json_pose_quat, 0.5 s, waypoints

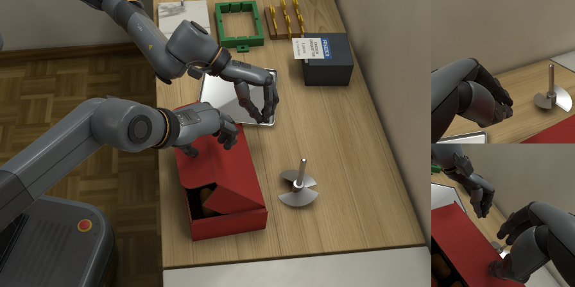R 607 -37 1016, 17 17 -97, 67 70 24, 38, tips 17 20 124, 26 74 125, 6 74 124, -15 74 121. L 691 128 926, 37 -37 -86, -91 -31 -26, 0, tips 17 -39 124, 24 -52 125, 6 -51 125, -13 -52 121. Base. Camera 760 -611 1774, -14 60 -79, 98 22 -1
{"right": {"position": [0.607, -0.037, 1.016], "rotation": [0.046, 0.371, 0.921, 0.112], "gripper": 0.038, "thumb": [0.017, 0.020, 0.124], "index": [0.026, 0.074, 0.125], "middle": [0.006, 0.074, 0.124], "ring": [-0.015, 0.074, 0.121]}, "left": {"position": [0.691, 0.128, 0.926], "rotation": [0.035, 0.765, -0.586, 0.266], "gripper": 0.000, "thumb": [0.017, -0.039, 0.124], "index": [0.024, -0.052, 0.125], "middle": [0.006, -0.051, 0.125], "ring": [-0.013, -0.052, 0.121]}, "base": [0.000, 0.000, 0.000]}

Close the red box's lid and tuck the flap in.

{"right": {"position": [0.607, -0.036, 1.016], "rotation": [0.046, 0.370, 0.921, 0.112], "thumb": [0.017, 0.019, 0.123], "middle": [0.006, 0.074, 0.125], "ring": [-0.015, 0.073, 0.121]}, "left": {"position": [0.710, 0.083, 0.908], "rotation": [0.057, 0.593, -0.798, 0.095], "thumb": [0.017, -0.043, 0.122], "index": [0.024, -0.049, 0.124], "middle": [0.006, -0.050, 0.124]}}
